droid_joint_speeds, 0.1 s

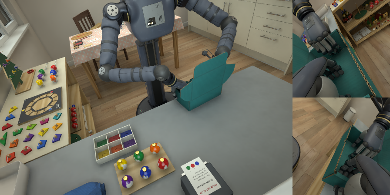R joints 41 29 -58 95 71 -71 -42, 461 -51 790, 1 -7 -100, -2 100 -7, 24, tips 16 29 124, 21 67 125, 4 69 125, -12 74 122, -27 66 109. L joints 44 40 -64 96 78 -56 -40, 474 93 777, 1 0 -100, -15 99 0, 50, tips 15 -14 124, 21 -79 125, 4 -79 125, -13 -80 121, -28 -82 109. Torso joints 686. Base. Camera 1078 -373 1410, -74 17 -65, 36 92 -17

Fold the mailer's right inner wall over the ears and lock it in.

[-0.09, 0.07, 0.13, -0.05, 0.29, 0.10, -0.31, 0.91, 0.004, 0.016, 0.000, 0.003, -0.013, 0.001, 0.000, 0.000, 0.000, 0.000, -0.011, 0.000, 0.000, 0.000, 0.000, 0.00, 0.00, 0.00, 0.00, 0.00, 0.00, 0.00, 0.51, 0.000, 0.000, 0.000, 0.000, 0.000, 0.000, 0.000, 0.000, 0.000, 0.000, 0.000, 0.000, 0.000, 0.000, 0.000, 0.000, 0.000, 0.000, 0.00]
